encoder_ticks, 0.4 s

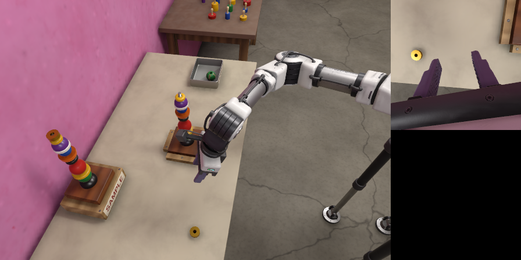R joints 33 81 -79 104 66 -92 -127, 789 168 908, 34 7 -94, 24 -97 2, 48. Torso joints 610. Base. Camera 665 562 1612, 18 -60 -78, -98 -20 -7
2422,2967,1152,3236,2801,1000,608,48,610,0,0,2048

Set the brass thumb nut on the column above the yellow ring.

2252,2947,1118,3048,2864,989,584,48,609,0,0,2048
